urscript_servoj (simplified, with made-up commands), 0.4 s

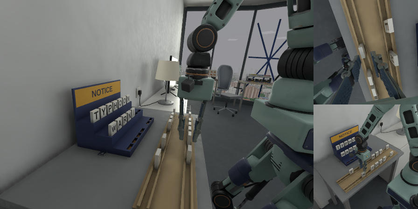R joints -28 20 -9 131 7 29 -76, 364 117 101, 0 0 -100, 100 -2 0, 30. Torso joints 373. Base. Camera 392 544 312, 18 -94 -28, -98 -21 6
servoj([-0.4803, 0.3521, -0.1619, 2.2880, 0.1225, 0.5108, -1.3301])
rq_move(200)
set_torso([0.373])
set_base([0.000, 0.000, 0.0000])

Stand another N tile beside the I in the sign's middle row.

servoj([-0.4846, 0.3852, -0.1412, 2.3108, 0.1412, 0.4582, -1.3238])
set_base([0.000, 0.000, -0.0001])
